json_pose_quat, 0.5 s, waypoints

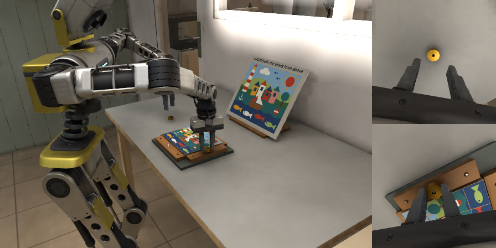R 451 7 49, 0 0 -100, -95 -33 0, 25. L 269 365 74, 0 0 -100, -40 -92 0, 46. Base. Camera 468 -977 601, -8 90 -42, 100 7 -5
{"right": {"position": [0.451, 0.007, 0.049], "rotation": [0.000, 0.814, -0.581, 0.000], "gripper": 0.025}, "left": {"position": [0.269, 0.365, 0.074], "rotation": [0.000, -0.979, 0.206, 0.001], "gripper": 0.046}, "base": [0.000, 0.000, 0.000]}

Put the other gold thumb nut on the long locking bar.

{"right": {"rotation": [0.000, 0.680, -0.733, 0.000], "gripper": 0.015}, "left": {"position": [0.270, 0.364, 0.073], "rotation": [0.002, -0.979, 0.203, -0.003]}}
